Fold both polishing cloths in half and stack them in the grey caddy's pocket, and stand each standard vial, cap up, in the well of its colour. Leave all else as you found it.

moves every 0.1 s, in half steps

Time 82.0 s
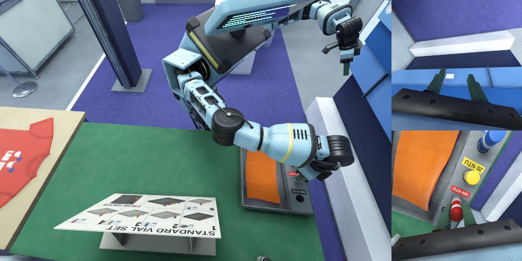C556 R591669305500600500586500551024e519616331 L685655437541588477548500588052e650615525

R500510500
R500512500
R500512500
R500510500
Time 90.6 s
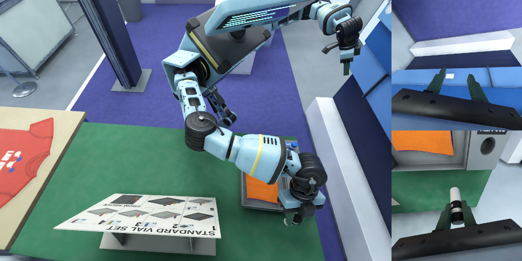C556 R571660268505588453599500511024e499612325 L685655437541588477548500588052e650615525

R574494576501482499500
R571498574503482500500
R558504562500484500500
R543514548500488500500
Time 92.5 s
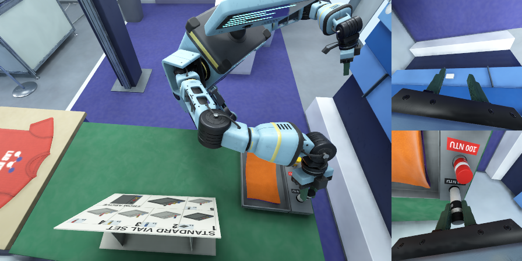C556 R590666286512588455597500526024e508613327 L685655437541588477548500588052e650615525

R499512499
R499512499
R500510500
R501510501
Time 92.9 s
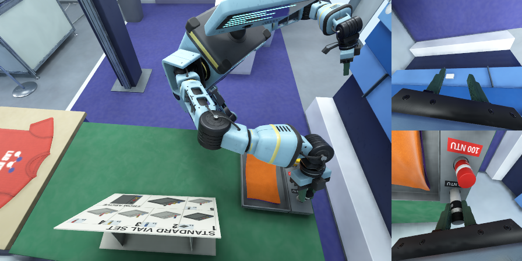C556 R589669285512588455597500526024e508614327 L685655437541588477548500588052e650615525

R501510501
R500512500
R500512500
R500512500
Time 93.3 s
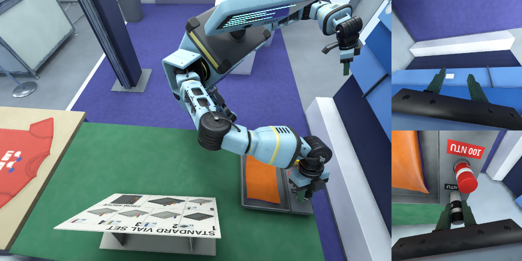C556 R590671286512588455597500526024e508615327 L685655437541588477548500588052e650615525

R500510500
R499510501
R499510501
R500510500
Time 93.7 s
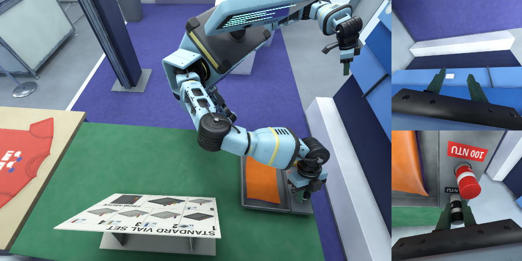C556 R589674286512588455597500526024e508616327 L685655437541588477548500588052e650615525

R500512500
R500510500
hold
hold
R500502500500500500528
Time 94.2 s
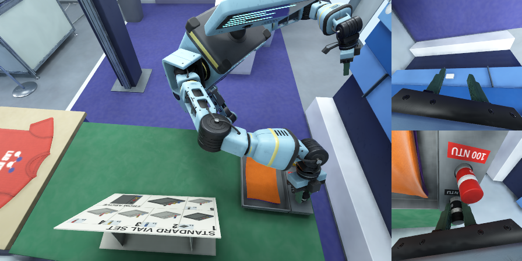C556 R589675286512588455597500526024e508617327 L685655437541588477548500588052e650615525

hold
hold
hold
hold
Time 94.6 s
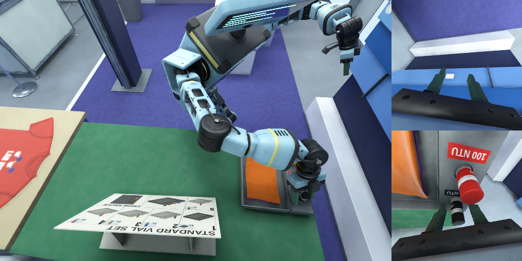C556 R589675286512588455597500526052e508618327 L685655437541588477548500588052e650615525

hold
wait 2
R499488501
R500474503
R499454504
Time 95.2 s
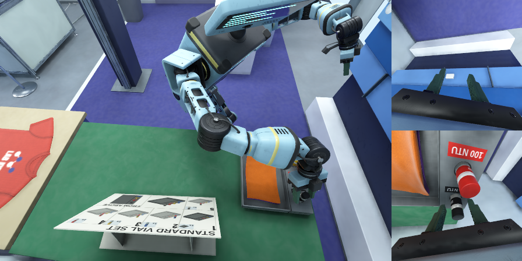C556 R589672286512588455597500526052e508616327 L685655437541588477548500588052e650615525

R496438507e492468503
R489430515e483460503
R481428521
R474428525
